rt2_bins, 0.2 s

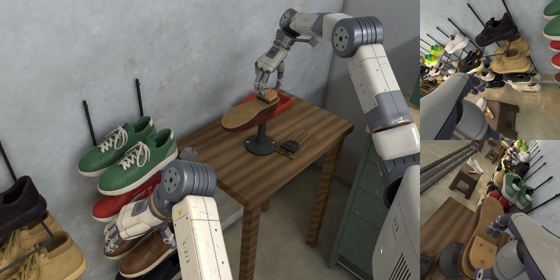R 370 -673 244, -2 0 -100, 69 73 -1, 65, tips 15 6 124, 24 87 125, 7 87 125, -10 41 66, -22 40 59. L 625 4 267, 0 0 -100, -100 0 0, 96, tips 15 12 123, 21 -106 124, 4 -106 125, -13 -107 122, -28 -104 102. Base. Camera 424 472 917, 10 -78 -62, -99 -13 -1

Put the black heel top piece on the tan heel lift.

0 118 141 131 127 126 107 80 128 128 128 128 128 128 128 128 128 128 128 128 128 128 128 128 128 128 128 128 128 0 128 128 128 128 128 128 128 128 128 128 128 128 128 128 128 128 128 128
